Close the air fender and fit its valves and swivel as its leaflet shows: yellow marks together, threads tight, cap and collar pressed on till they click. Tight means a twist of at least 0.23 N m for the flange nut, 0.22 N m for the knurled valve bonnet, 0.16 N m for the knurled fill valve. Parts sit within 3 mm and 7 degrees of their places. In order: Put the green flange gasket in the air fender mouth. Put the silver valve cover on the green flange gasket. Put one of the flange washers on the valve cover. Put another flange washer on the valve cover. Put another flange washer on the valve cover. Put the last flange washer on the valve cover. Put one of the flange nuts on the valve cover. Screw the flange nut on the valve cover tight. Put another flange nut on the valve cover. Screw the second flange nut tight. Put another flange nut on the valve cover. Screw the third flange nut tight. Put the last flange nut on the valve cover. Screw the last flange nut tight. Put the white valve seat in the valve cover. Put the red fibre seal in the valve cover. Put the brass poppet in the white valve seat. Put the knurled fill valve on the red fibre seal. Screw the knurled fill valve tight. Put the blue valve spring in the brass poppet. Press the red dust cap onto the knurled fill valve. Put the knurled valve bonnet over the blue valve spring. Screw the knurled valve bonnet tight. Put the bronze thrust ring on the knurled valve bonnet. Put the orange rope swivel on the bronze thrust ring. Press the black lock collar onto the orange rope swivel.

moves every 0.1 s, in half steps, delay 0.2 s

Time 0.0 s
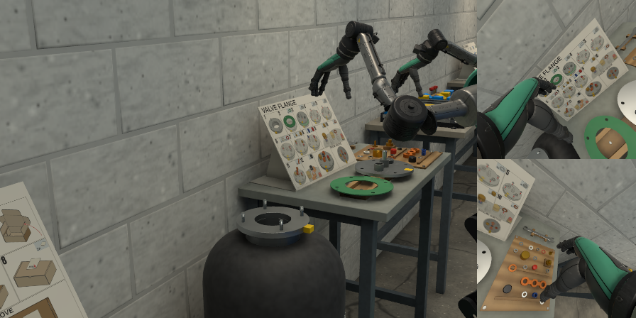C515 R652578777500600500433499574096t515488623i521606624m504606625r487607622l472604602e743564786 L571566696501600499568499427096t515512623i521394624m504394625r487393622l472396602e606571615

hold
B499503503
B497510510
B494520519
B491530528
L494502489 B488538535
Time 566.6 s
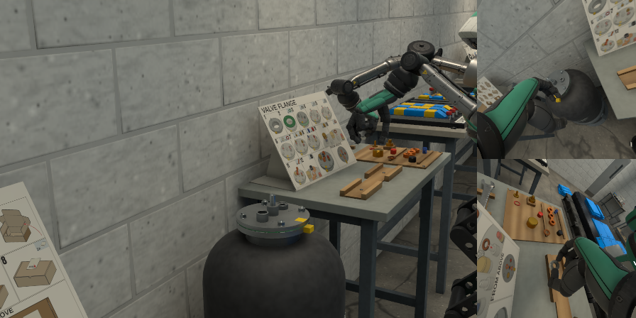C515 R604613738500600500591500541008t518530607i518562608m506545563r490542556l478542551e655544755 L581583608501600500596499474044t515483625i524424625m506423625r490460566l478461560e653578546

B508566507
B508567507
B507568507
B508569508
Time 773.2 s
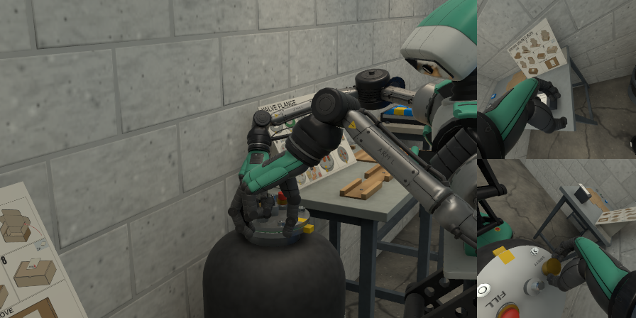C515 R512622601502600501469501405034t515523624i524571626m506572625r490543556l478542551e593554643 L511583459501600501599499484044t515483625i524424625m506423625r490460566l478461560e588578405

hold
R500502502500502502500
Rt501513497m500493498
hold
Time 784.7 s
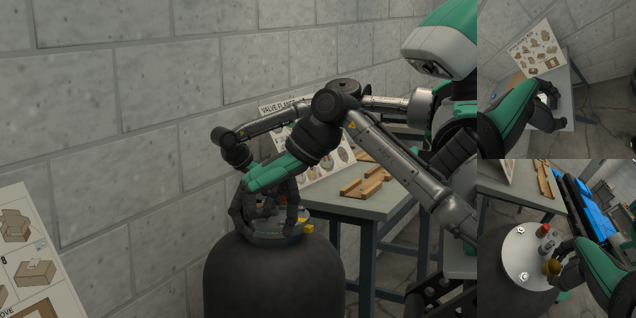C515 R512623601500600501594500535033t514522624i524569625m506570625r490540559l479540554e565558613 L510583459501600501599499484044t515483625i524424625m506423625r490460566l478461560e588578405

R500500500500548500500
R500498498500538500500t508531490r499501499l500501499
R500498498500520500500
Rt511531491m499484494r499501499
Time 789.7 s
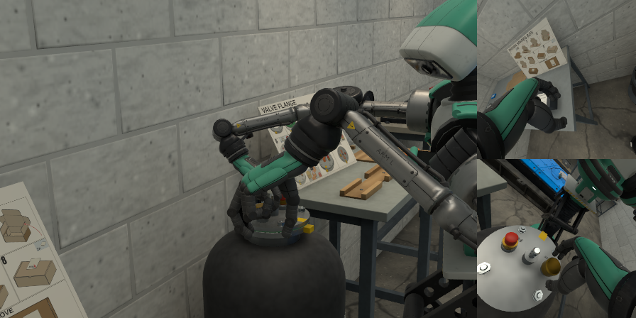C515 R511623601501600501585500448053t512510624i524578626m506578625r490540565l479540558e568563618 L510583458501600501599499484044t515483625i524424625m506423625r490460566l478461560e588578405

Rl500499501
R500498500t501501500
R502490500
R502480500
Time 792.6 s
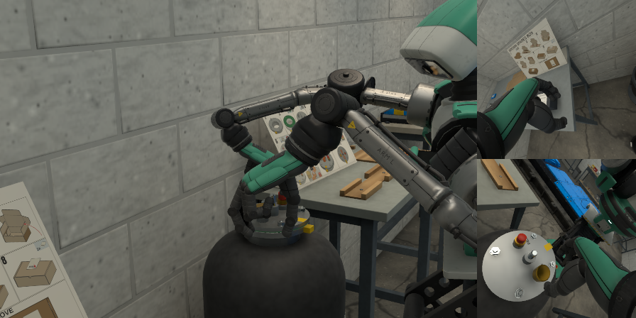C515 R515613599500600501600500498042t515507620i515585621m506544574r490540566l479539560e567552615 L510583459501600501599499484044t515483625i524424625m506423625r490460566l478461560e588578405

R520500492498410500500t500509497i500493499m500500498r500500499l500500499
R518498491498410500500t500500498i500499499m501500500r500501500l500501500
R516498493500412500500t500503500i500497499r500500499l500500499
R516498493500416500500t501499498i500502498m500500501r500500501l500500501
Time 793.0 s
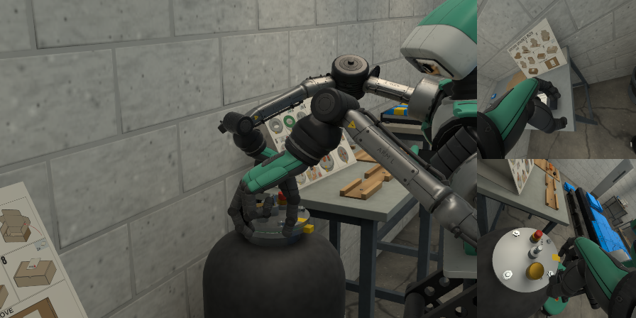C515 R518613598499600500580500559026t515518609i516575610m506544573r490540566l479539559e569544615 L510583459501600501599499484044t515483625i524424625m506423625r490460566l478461560e588578405

R514498493500428500500i500501499
R511498494500444500500
R507498497500464500500
hold
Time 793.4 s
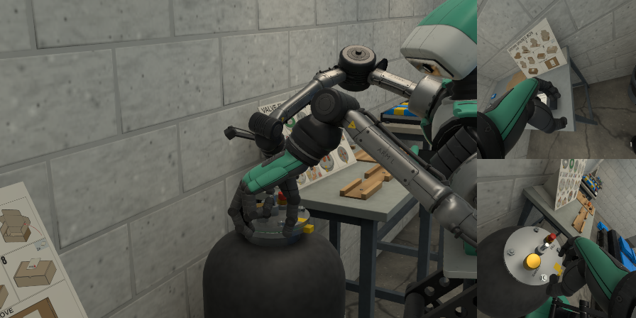C515 R521613596499600500536500593026t516518607i516576608m506544574r490540566l479539560e574538620 L510583459501600501599499484044t515483625i524424625m506423625r490460566l478461560e589578405

hold
hold
hold
hold
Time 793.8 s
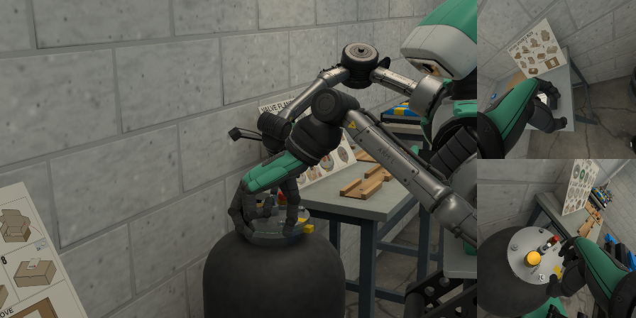C515 R522613596499600500525500597027t516518607i516576608m506544574r490540567l479539560e576536622 L510583459501600501599499484044t515483625i524424625m506423625r490460566l478461560e589578405

B500497499
B499493497
B499487495
B498482493
B498476491
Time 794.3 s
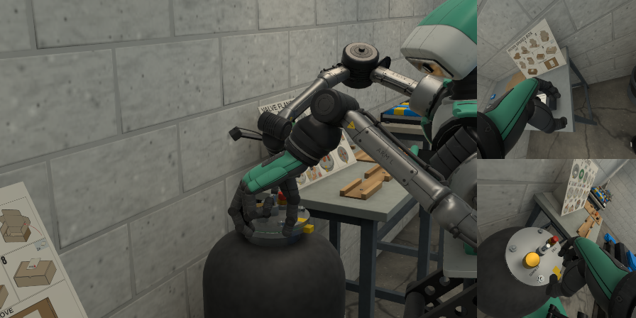C515 R522613598500600500526500597027t516518607i516576608m506544574r490540567l479539560e577537623 L511584460502600501599499483044t515483625i524424625m506423625r490460566l478461560e589578407

B497471489
B497465488
B496461486
B496457484
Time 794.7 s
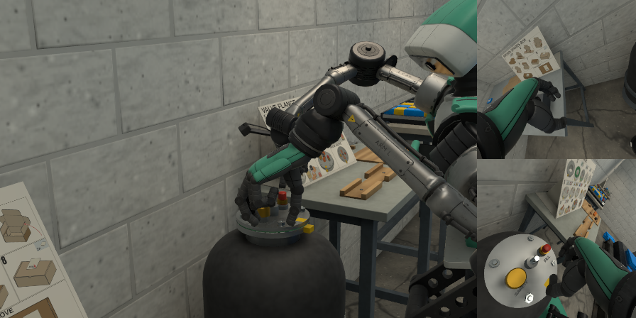C515 R529613610499600500529500596027t516518607i516576608m506544574r490540567l479539560e583537633 L513583473502600501598499481044t515483625i524424625m506423625r490460566l478461560e590578416

B496452482
B495448480
R502500502 B494445479
B494442478
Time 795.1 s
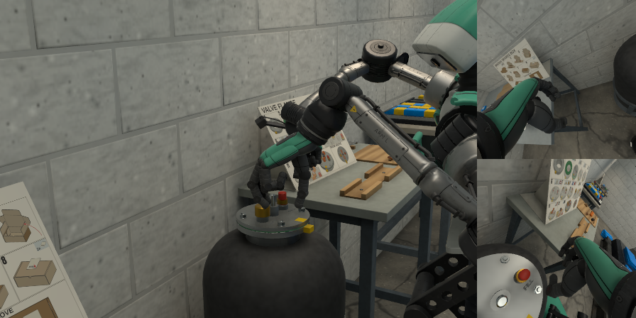C515 R541612632499600500533500594027t516518607i516576608m506544574r490540567l479539560e596537651 L519583496502600501597499476044t515483625i524424625m506423625r490460566l478461560e592578434

B494438477
B494436476
B493435475
B493433475
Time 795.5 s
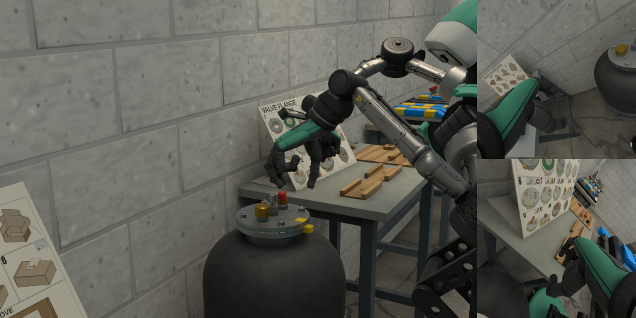C515 R559612659499600500539500592027t516518607i516576608m506544574r490540567l479539560e614537674 L528583525502600501595499470044t515483625i524424625m506423625r490460566l478461560e597578458

B493432475
B493432475
B493432474
B493431474
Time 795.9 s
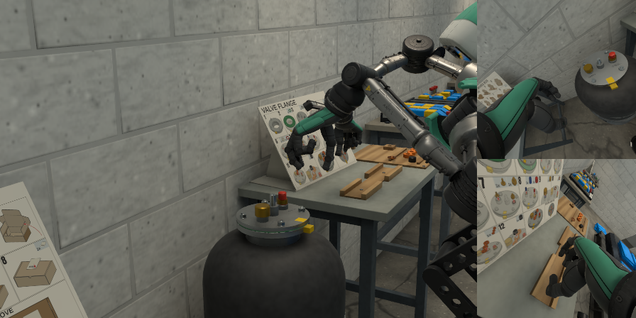C515 R581613689499600500546500589027t516518607i516576608m506544574r490540567l479539560e637537699 L540583557502600500593499463044t515483625i524424625m506423625r490460566l478461560e604578485

B493432474
B493434475
B493436476
B493438477
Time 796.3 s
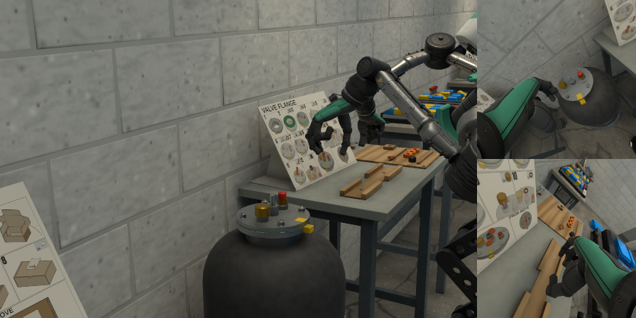C515 R606613717499600500553500585027t516518607i516576608m506544574r490540567l479539560e662537723 L555583589502600500590499456044t515483625i524424625m506423625r490460566l478461560e613578512

B494441478
B495444479
B495447480
B495450481
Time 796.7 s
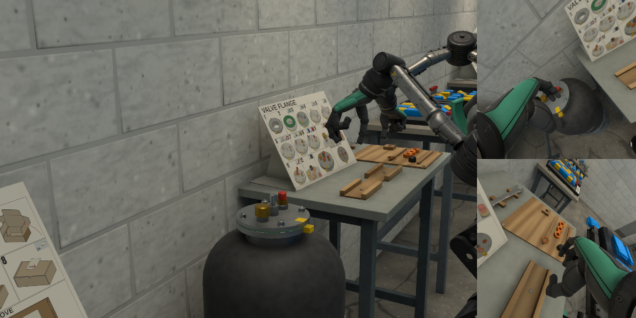C515 R630612741499600500558501581027t516518607i516576608m506544574r490540567l479539560e687537743 L571583616501600500587499450044t515483625i524424625m506423625r490460566l478461560e624578536

B496455483
B496459485
B496464487
B497469488
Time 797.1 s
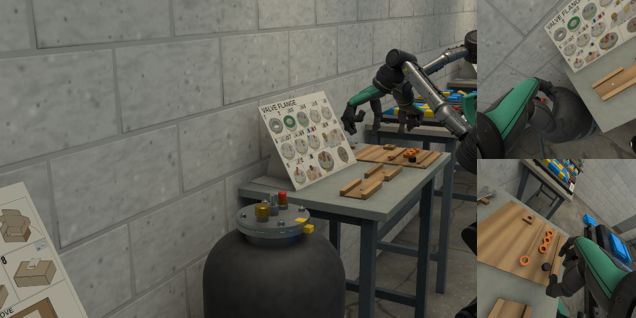C515 R649613758499600500562501578027t516518607i516576608m506544574r490540567l479539560e707537759 L585583637501600500584499446044t515483625i524424625m506423625r490460566l478461560e633578555

B498475490
B498479492
B499485495
B499491496
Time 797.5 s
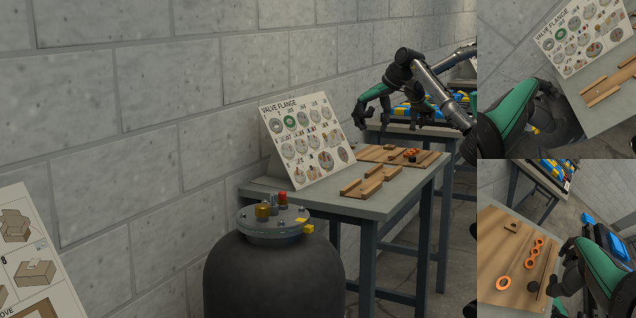C515 R662613769499600500565501576027t516518607i516576608m506544574r490540567l479539560e721537768 L593583649501600500582499443044t515483625i524424625m506423625r490460566l478461560e640578567

B500496498
hold
hold
hold
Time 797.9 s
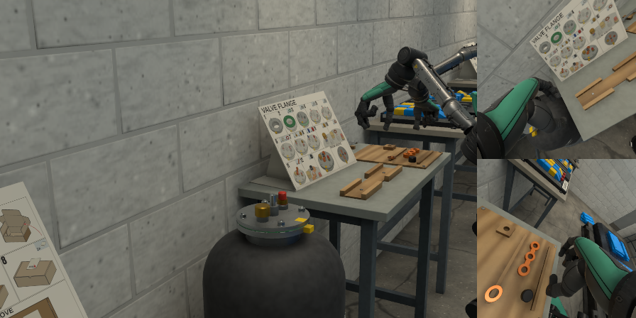C515 R666612771499600500565501576027t516518607i516576608m506544574r490540567l479539560e726537771 L596583653501600500582499442044t515483625i524424625m506423625r490460566l478461560e642578571

hold
hold
R484508497
R465520493
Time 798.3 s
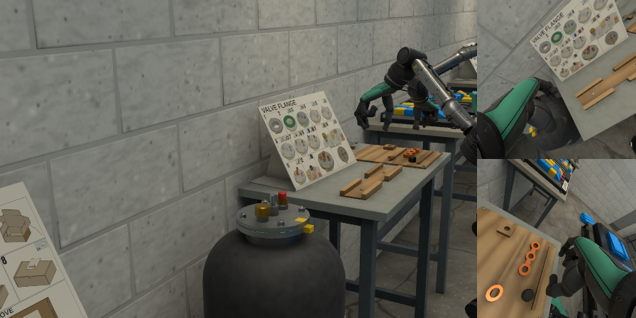C515 R665613771499600500565500576027t516518607i516576608m506544574r490540567l479539560e726537771 L595583653502600500582499442044t515483625i524424625m506423625r490460566l478461560e642578571

R443534491
R429540490
R421546486
R423544487502498500500
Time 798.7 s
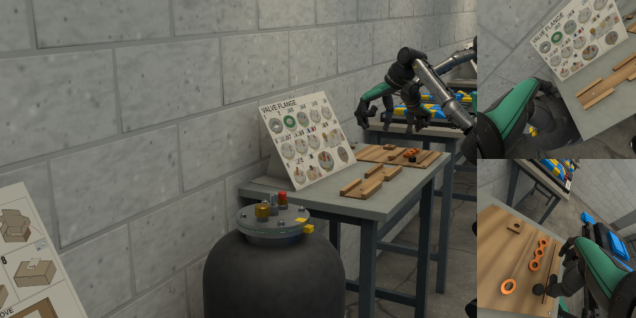C515 R657617770500600500565500576027t516518607i516576608m506544574r490540567l479539560e719540768 L595583653501600500582499442044t515483625i524424625m506423625r490460566l478461560e642578571

R437538489
R453526493
R470516496
R482510496
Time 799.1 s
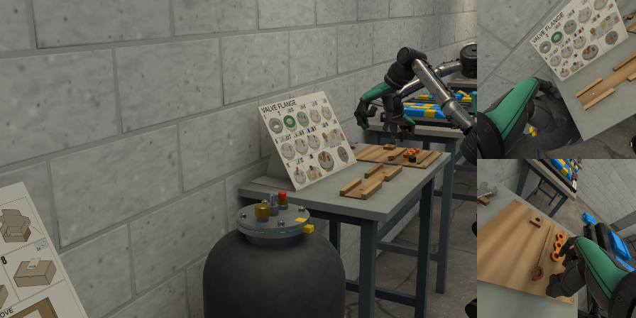C515 R642626768501600500565499576027t516518607i516576608m506544574r490540567l479539560e705549760 L595583653502600500582499442044t515483625i524424625m506423625r490460566l478461560e642578571

R492506498
R496502499
R498500502
R498500500
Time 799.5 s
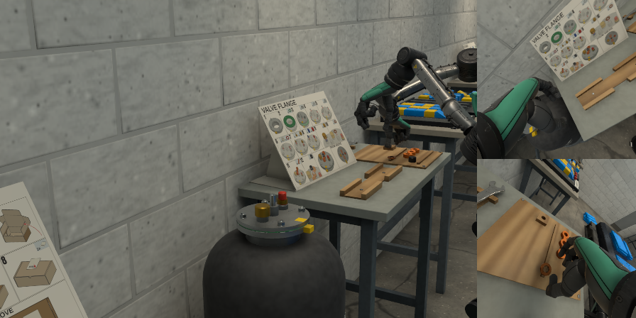C515 R639628767500600501565500576027t516518607i516576608m506544574r490540567l479539560e702552756 L595583653502600500582499442044t515483625i524424625m506423625r490460566l478461560e642578571

hold
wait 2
R498516500
R496532499
R498544500e498538502
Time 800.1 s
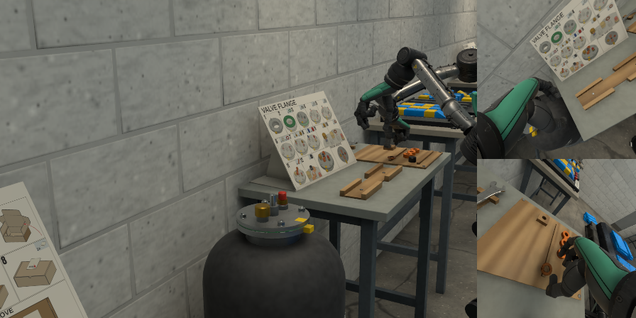C515 R639628767500600501565500576027t516518607i516576608m506544574r490540567l479539560e701553756 L595583653502600500582499442044t515483625i524424625m506423625r490460566l478461560e642578571

R498544500e500540502
R500536500e502534502
R500524500500498502500
hold
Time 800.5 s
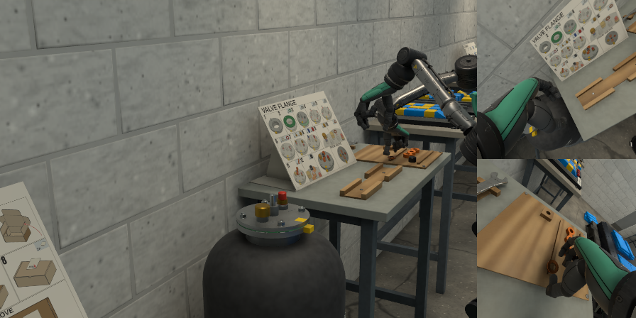C515 R638636767500600500565500576027t516518607i516576608m506544574r490540567l479539560e700559756 L595583653502600500582499442044t515483625i524424625m506423625r490460566l478461560e642578571

R500504498500500500500
hold
hold
Rt500503500i500498501
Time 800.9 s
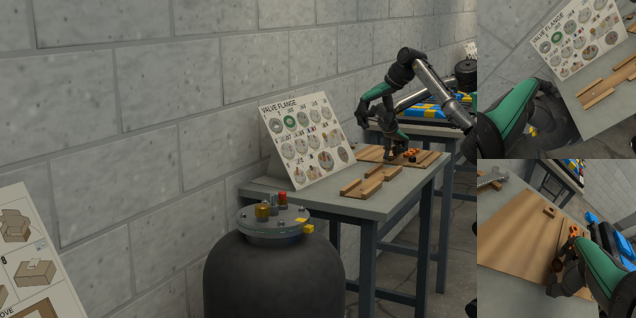C515 R638639767499600500564500576027t516518607i516576607m506544574r490540567l479539560e700562756 L595583653501600500582499442044t515483625i524424625m506423625r490460566l478461560e642578571

Rt500505500i500495501
hold
Ri500495500
Ri500495500
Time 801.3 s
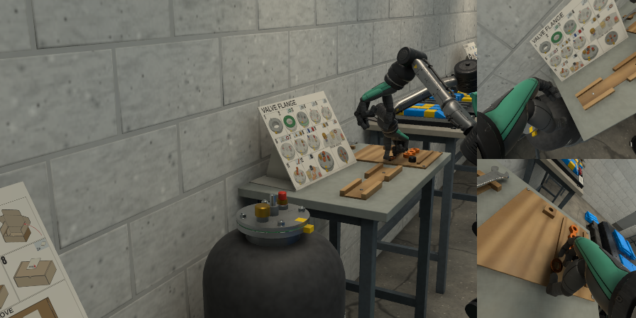C515 R638639767500600501565500576022t516521607i516573607m506544574r490540567l479539560e700562756 L595583653502600500582499442044t515483625i524424625m506423625r490460566l478461560e642578571

Ri500495500
Rt500496500i501495501
Ri501496501
R500500500i501496501
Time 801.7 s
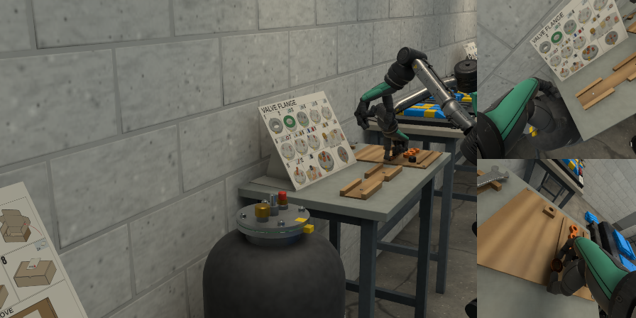C515 R638639767500600501565500576018t516523607i517568607m506544574r490540567l479539560e700562756 L595583653502600500582499442044t515483625i524424625m506423625r490460566l478461560e642578571

Ri500495500
Ri500495500
Ri500495500
Ri501495501
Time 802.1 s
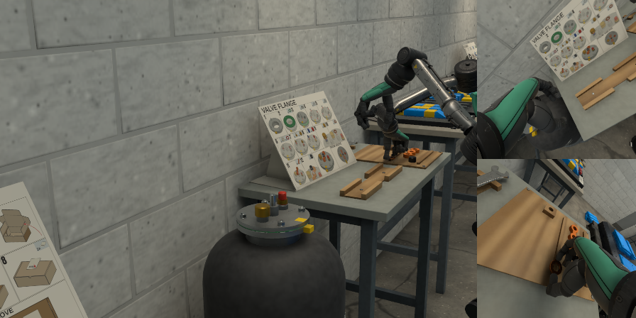C515 R638639767500600500565500576019t516519607i518563608m506544574r490540567l479539560e700562756 L595583653502600500582499442044t515483625i524424625m506423625r490460566l478461560e642578571

Rt500501500i500499500
Rt500504499i500498499m500500499r500500498l500500499
Rt500505499i500498498m500500497r500500497l501500497
hold
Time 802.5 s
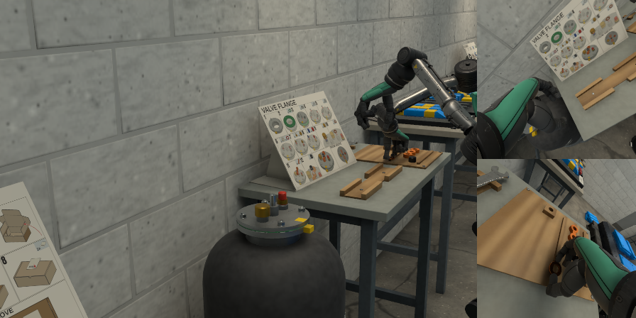C515 R638639767499600500565500576018t516519607i518560608m506544574r490540567l479539560e700562756 L595583653501600500582499442044t515483625i524424625m506423625r490460566l478461560e642578571

Ri501496498m500500497r500500497l501500497
R502500502m500500497r500500497l500500497
R502490502i501495497m500500497r500500497
R502476502
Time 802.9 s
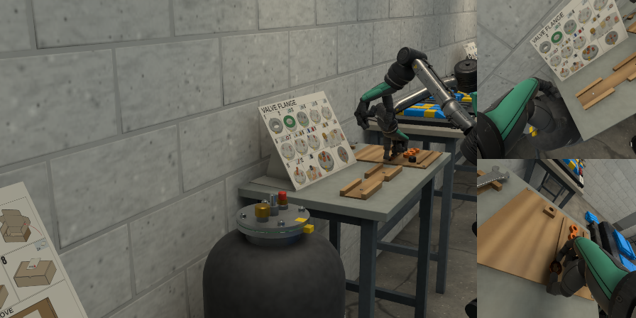C515 R638639767499600500564500576016t517522607i518562608m506544571r490540563l479539557e700562756 L595583653502600500582499442044t515483625i524424625m506423625r490460566l478461560e642578571

R502454500i501494497m500500497r500500497l501501498
R508438502500494500500
R532432513500472500500
R561434522500448500500i501495498m500500497r500501498l500501498
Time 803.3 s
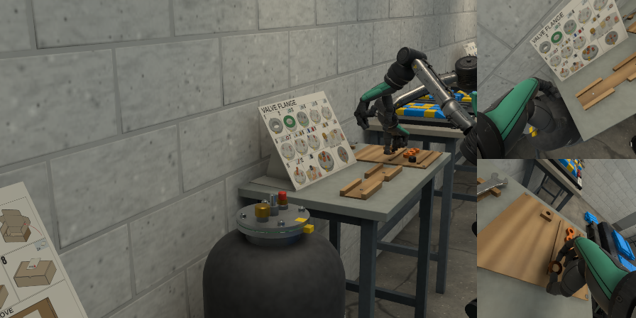C515 R638633767499600500564500577016t517522607i518562608m506544567r490540560l479540554e701559757 L595583653502600500582499442044t515483625i524424625m506423625r490460566l478461560e642578571

R586444529498430500500
R596454531498420500500
R596462529498418500500m500501498r499501499l499501499
R589464526500424498500
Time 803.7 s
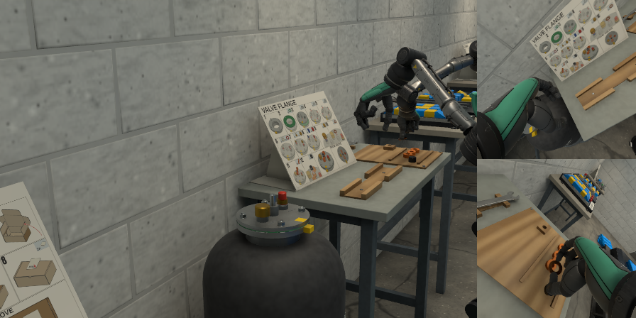C515 R651620772499600500530500595016t517522607i518562608m506544564r490541557l479541552e717545768 L595583653502600500582499442044t515483625i524424625m506423625r490460566l478461560e642578571

R572472518500440498500
R551480512498458498500i500494497r500501499
R527490507498476500500
hold
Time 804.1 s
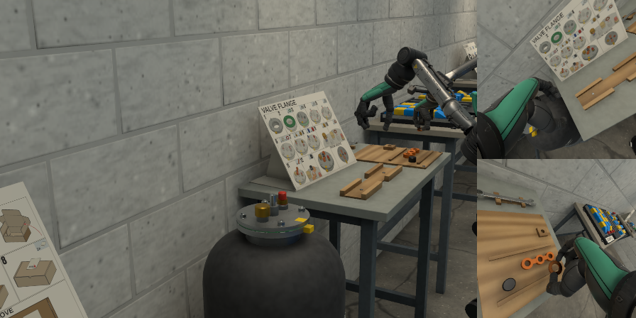C515 R668613776499600500481500598017t517522607i518562608m506545563r490542557l478542551e747538778 L596583653502600500582499442044t515483625i524424625m506423625r490460566l478461560e642578571

hold
hold
hold
B500503501
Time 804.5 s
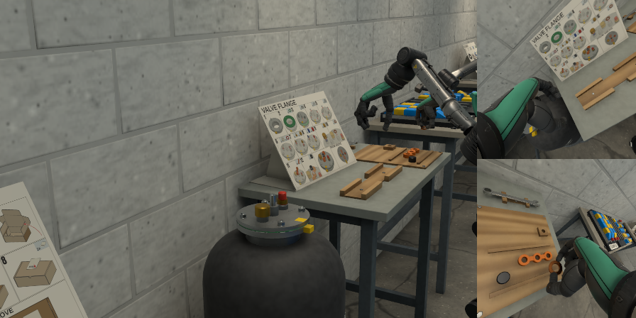C515 R670613777499600499474501597017t517522607i518562608m506545562r490542556l478542551e755538779 L595583653502600500582499442044t515483625i524424625m506423625r490460566l478461560e642578571

B501507503
B501513505
B502519507
B502525510
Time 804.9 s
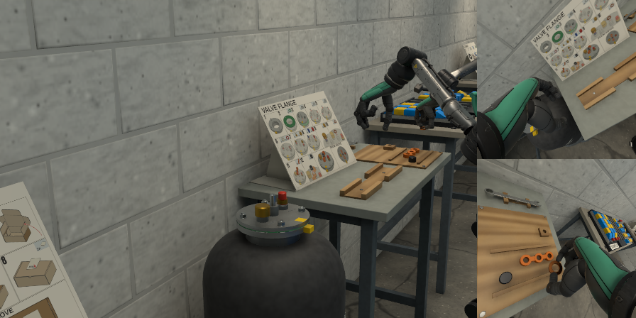C515 R669613776499600499474501597017t517522607i518562608m506545562r490542556l478542551e753538778 L595583651501600500582499443044t515483625i524424625m506423625r490460566l478461560e642578569

B502530512
B502535514
B503539515
B503544517
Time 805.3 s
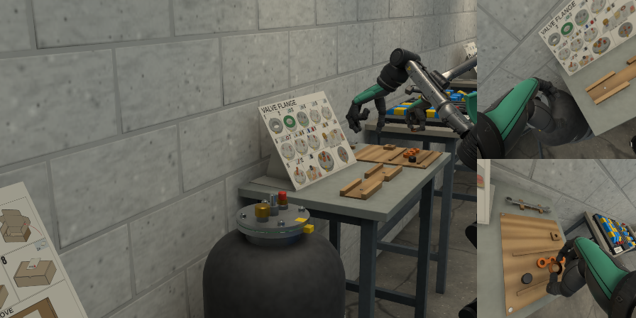C515 R657613767499600499471501596017t517522607i518562608m506545562r490542556l478542551e743538773 L586583640501600500584499445044t515483625i524424625m506423625r490460566l478461560e637578561

B504548519
B504552521
B504556522
B504559523
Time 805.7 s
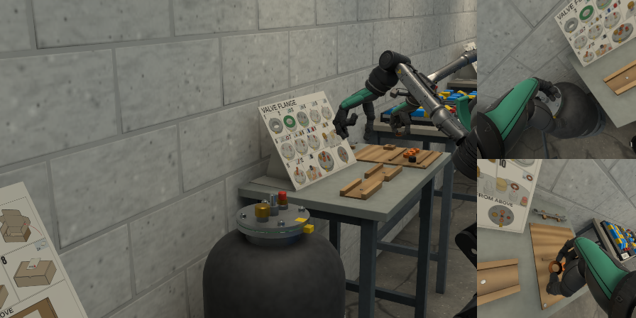C515 R637613751499600499466501594017t517522607i518562608m506545562r490542556l478542551e724538762 L574583621501600500586499450044t515483625i524424625m506423625r490460566l478461560e628578545

B504562524
B504564525
B504566526
B504566526
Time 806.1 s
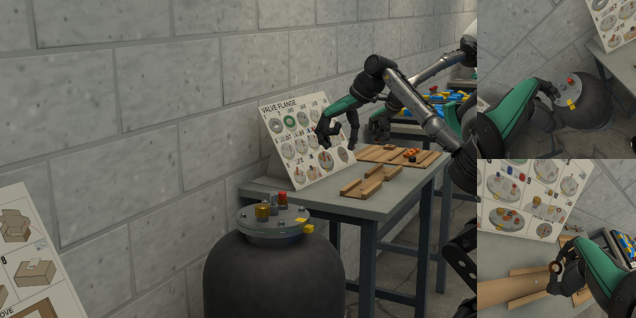C515 R613613728500600499460501592017t517522607i518562608m506545562r490542556l478542551e699538745 L558583594501600500590499456044t515483625i524424625m506423625r490460566l478461560e618578523

B504567526
B505568526
B505568527
Rt498502498i501495498r500501500 B504567526
